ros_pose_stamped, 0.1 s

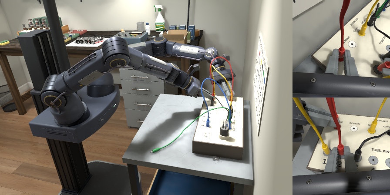R 671 95 929, 78 21 -58, 26 -97 0, 11. L 755 136 930, 46 -65 -60, -82 -58 0, 10. Base. Camera 763 -962 1492, -32 82 -47, 94 32 -9
right_pose: {position: {x: 0.6710, y: 0.0948, z: 0.9286}, orientation: {x: -0.882, y: -0.118, z: -0.453, w: 0.058}}
right_gripper: {position: 0.0109}
left_pose: {position: {x: 0.7554, y: 0.1357, z: 0.9296}, orientation: {x: 0.794, y: -0.411, z: 0.398, w: 0.204}}
left_gripper: {position: 0.0105}
base: {forward: 0.0000, left: 0.0000, turn_left: 0.000}

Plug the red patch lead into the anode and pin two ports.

right_pose: {position: {x: 0.6701, y: 0.0953, z: 0.9260}, orientation: {x: -0.883, y: -0.119, z: -0.450, w: 0.058}}
right_gripper: {position: 0.0000}
left_pose: {position: {x: 0.7551, y: 0.1348, z: 0.9269}, orientation: {x: 0.795, y: -0.412, z: 0.395, w: 0.204}}
left_gripper: {position: 0.0000}
base: {forward: -0.0002, left: -0.0001, turn_left: 0.000}
